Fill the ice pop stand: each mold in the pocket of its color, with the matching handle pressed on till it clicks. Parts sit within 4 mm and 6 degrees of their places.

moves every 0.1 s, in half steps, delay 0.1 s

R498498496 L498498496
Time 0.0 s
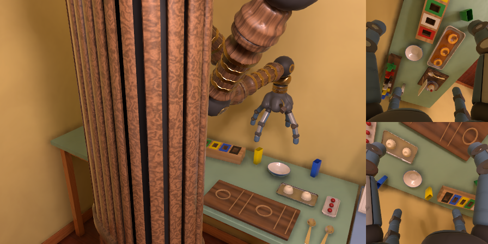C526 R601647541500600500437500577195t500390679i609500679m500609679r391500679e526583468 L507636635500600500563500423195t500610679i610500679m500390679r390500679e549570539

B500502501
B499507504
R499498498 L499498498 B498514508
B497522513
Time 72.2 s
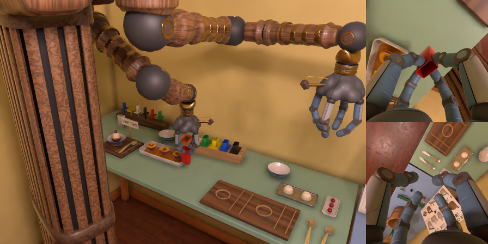C526 R621605464500600500571500570055t500463679i527500679m500537679r473500679e547542537 L509683567500600500566500425040t500529679i520500678m500470679r480500678e481573474

L498488572500534500500
L496490575500534500500
L496492575501536497500
L498494572501536497500
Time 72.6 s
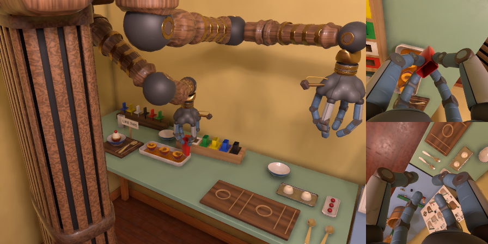C526 R621605463500600500571500570055t500463679i527500679m500537679r473500679e547542537 L509680583500600500542500409040t500529679i520500678m500470679r480500678e484583486

L498496572500536500500
L498496574500534500500
L498498574499534498500
L498498574501536497500
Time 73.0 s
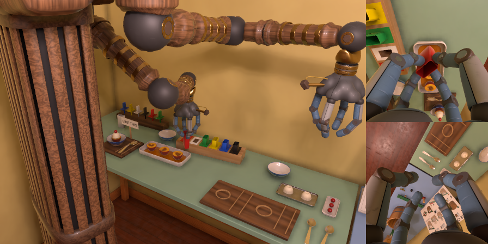C526 R621605463500600500571500570055t500463679i527500679m500537679r473500679e547542537 L509680600499600500516500401040t500529679i520500678m500470679r480500678e486591500

L498500572502536499500
L498504572500534500500
L498506572499534498500
L498506572501536497500
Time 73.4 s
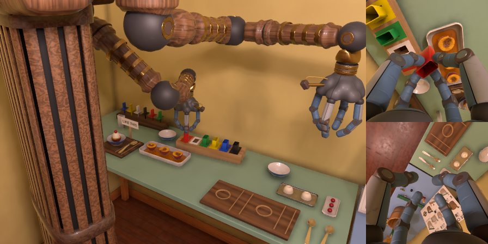C526 R621605463500600500571500570055t500463679i527500679m500537679r473500679e547542537 L509681616499600499488499401040t500529679i520500678m500470679r480500678e486598516

L499508570501534497500e503518570
L496512564501530497500e503514566
L498514553501524497500
L497516540502520499500
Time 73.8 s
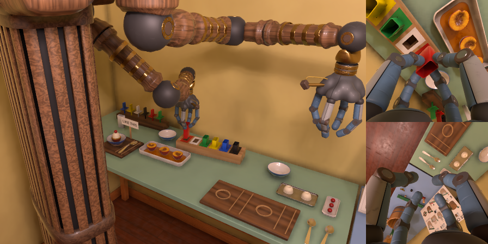C526 R621605463500600500571500570055t500463679i527500679m500537679r473500679e547542537 L509684631500600499465499406040t500529679i520500678m500470679r480500678e486602529

L498518527502514499500
L498518516502508499500
L497510508
hold
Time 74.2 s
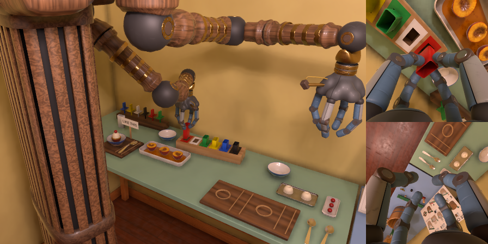C526 R621605463500600500571500570055t500463679i527500679m500537679r473500679e547542537 L509687635499600500458500409040t500529679i520500678m500470679r480500678e485604534

hold
hold
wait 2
L500500500
L502502499
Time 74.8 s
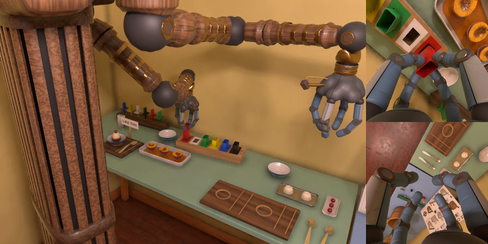C526 R621605463500600500571500570055t500463679i527500679m500537679r473500679e547542537 L509687635500600500458500409040t500529679i520500678m500470679r480500678e485604534

L499504498
L497506499
L496508500
L496510502
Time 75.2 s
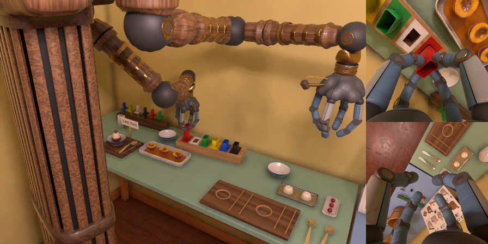C526 R621605463500600500571500570055t500463679i527500679m500537679r473500679e547542537 L510689635500600500458500409040t500529679i520500678m500470679r480500678e484605534

L498510501
L497510499
L497510499
L497510499
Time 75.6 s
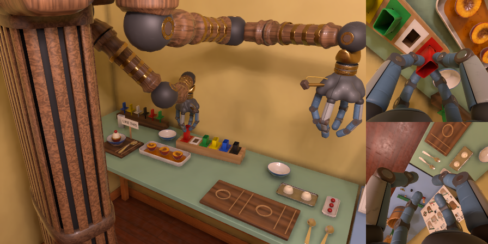C526 R621605463500600500571500570055t500463679i527500679m500537679r473500679e547542537 L510691635500600500458500409040t500529679i520500678m500470679r480500678e484605534

L496508500
L496510500
L498510501
L498510501
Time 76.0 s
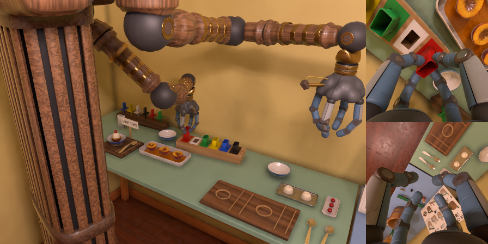C526 R621605463500600500571500570055t500463679i527500679m500537679r473500679e547542537 L510694635499600500458500409040t500529679i520500678m500470679r480500678e483606535

L498510501
L496510500
L496508500
L497508499
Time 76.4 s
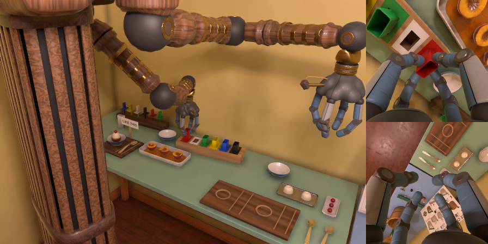C526 R621605463500600500571500570055t500463679i527500679m500537679r473500679e547542537 L510696635499600500458500409040t500529679i520500678m500470679r480500678e482607535

L497510499
L498510501e505494513
L498510501
L498508501
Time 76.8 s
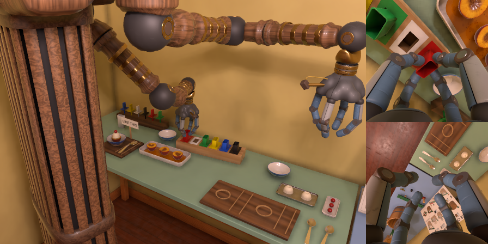C526 R621605463500600500571500570055t500463679i527500679m500537679r473500679e547542537 L510699635500600500458500409040t500529679i520500678m500470679r480500678e482606536

hold
L497500499
hold
hold
Lt500503499i503500500m500498499r497500500
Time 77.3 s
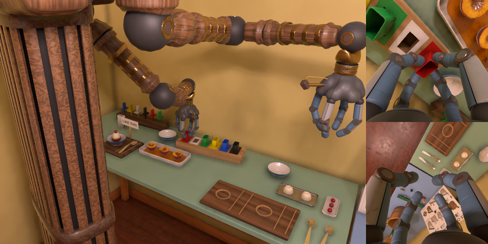C526 R621605463500600500571500570055t500463679i527500679m500537679r473500679e547542537 L510700635500600500458500409040t500529679i520500678m500470679r480500678e482607536

Lt500504499m500497500
Lt500505499i503500500m500497500r497500500
Lt500505499i503500500m500496500r497500500
Lt500505501i503500500r497500500
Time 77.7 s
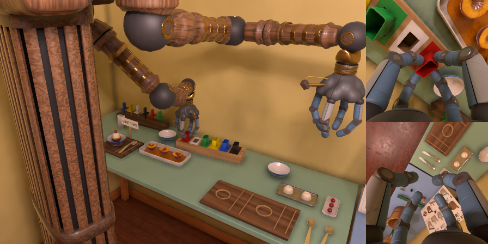C526 R621605463500600500571500570055t500463679i527500679m500537679r473500679e547542537 L510700635500600500458500409049t500535678i523500678m500466679r477500678e482607536

Lt500503501i504500500m500497500r496500500
Lt500501501
hold
hold
L497478499
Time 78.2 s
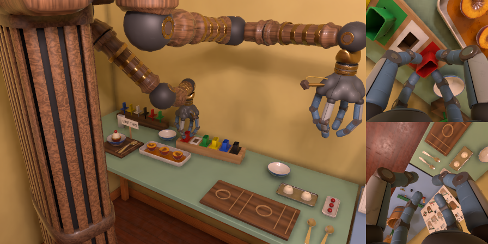C526 R621605463500600500571500570055t500463679i527500679m500537679r473500679e547542537 L510700635500600500458500409055t500538679i527500678m500463679r473500678e482607536

L494456502500498500500
L473452513500488500500
L447460529498478501500
L428470541498470501500e513490531
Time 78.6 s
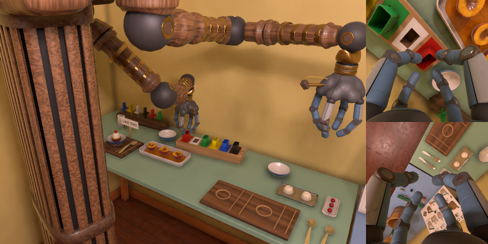C526 R621605463500600500571500570055t500463679i527500679m500537679r473500679e547542537 L506691637500600500464500407055t500538679i527500678m500463679r473500678e484605536

L417478545500466500500e512490538
L413484547500464500500e507492543
L413488547500464500500e504494550
L413492547500464500500e503496553
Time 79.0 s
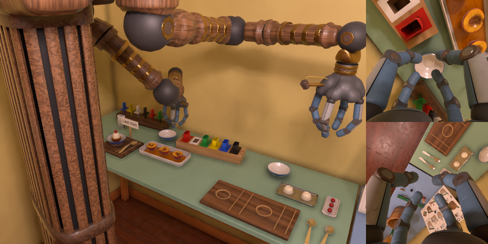C526 R621605464500600500571500570055t500463679i527500679m500537679r473500679e547542537 L488687647500600500490500401055t500538679i527500678m500463679r473500678e485603545

L415492546500464500500e501496556
L415494546500464500500e498494559
L415496546501464502500e495494561
L413496547501464502500e492494564
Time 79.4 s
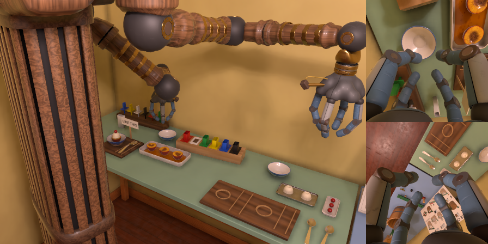C526 R621605463500600500571500570055t500463679i527500679m500537679r473500679e547542537 L469686657500600499518499402055t500538679i527500678m500463679r473500678e485602557

L413496547500466500500e491492567
L415498546502466499500e487492568
L415500546503464501500e483492568
L414502544501464502500e480492571
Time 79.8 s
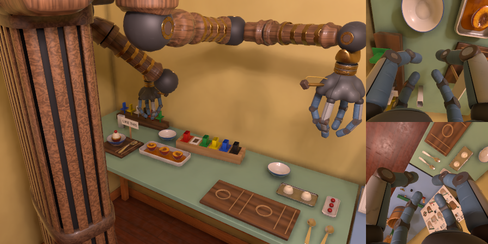C526 R621605464500600500571500570055t500463679i527500679m500537679r473500679e547542537 L450685668500600500544499410055t500538679i527500678m500463679r473500678e482600572

L415502546500464500500e476490573
L415502546502464499500e472490572
L417504545503464501500e466490570
L414506544501464502500e462490570
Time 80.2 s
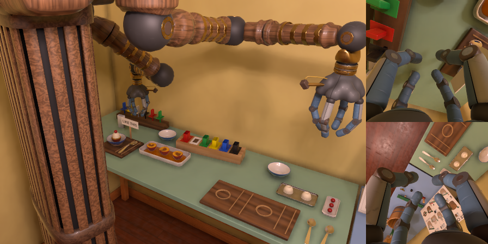C526 R620605464500600500571500570055t500463679i527500679m500537679r473500679e547542537 L432686679501600499568499427055t500538679i527500678m500463679r473500678e476598589

L416508543503466501500e458488571
L422510541502468499500
L429512538502470499500
L439514532503474501500
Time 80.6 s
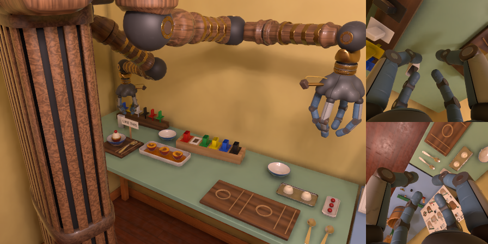C526 R620605464500600500571500570055t500463679i527500679m500537679r473500679e547542537 L413689689501600499585499447055t500538679i527500678m500463679r473500678e465596604

L453516524503480501500
L469516515503486501500
L483514505501492502500
L492508501
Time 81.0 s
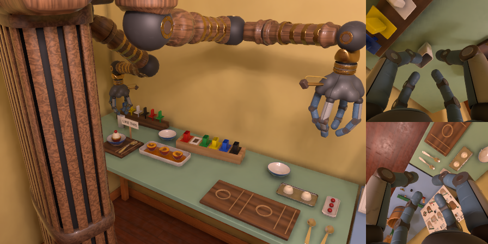C526 R620604464500600500571500570055t500463679i527500679m500537679r473500679e547542537 L404693694500600500591499460055t500538679i527500678m500463679r473500678e459596610

hold
L501496497502500499500
hold
L499498498
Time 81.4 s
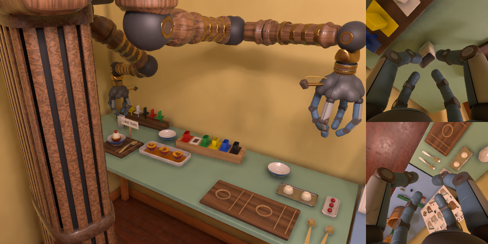C526 R620605464500600500571500570055t500463679i527500679m500537679r473500679e547542537 L404694694500600500592500460055t500538679i527500678m500463679r473500678e459596610

L498506501500504500500
L500512504500506500500
L501516502
L500518500
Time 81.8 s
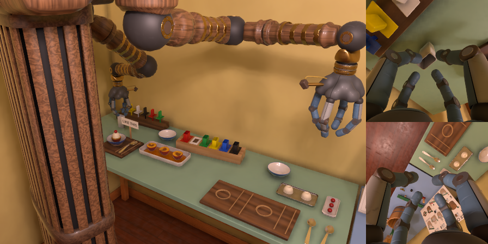C526 R620605464500600500571500570055t500463679i527500679m500537679r473500679e547542537 L404696695500600500591500458055t500538679i527500678m500463679r473500678e457597610

L499520498
L501518497
L500508496
L498500496
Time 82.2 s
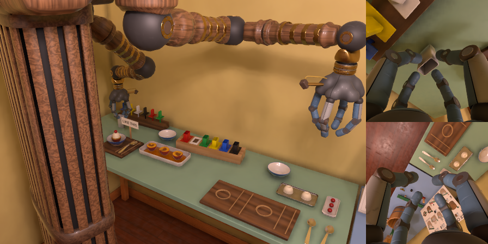C526 R620605464500600500571500570055t500463679i527500679m500537679r473500679e547542537 L404701695500600500591500458055t500538679i527500678m500463679r473500678e455598610

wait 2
L501498497
hold
L503498497
L503496497
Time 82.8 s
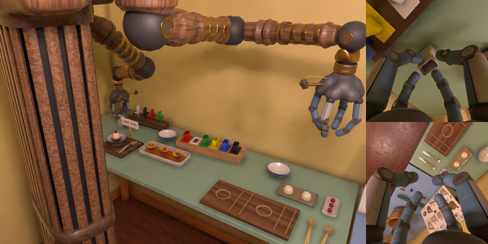C526 R620605464500600500571500570055t500463679i527500679m500537679r473500679e547542537 L404701695500600500591500458055t500538679i527500678m500463679r473500678e455598610

L502496495
Le504494505
hold
hold
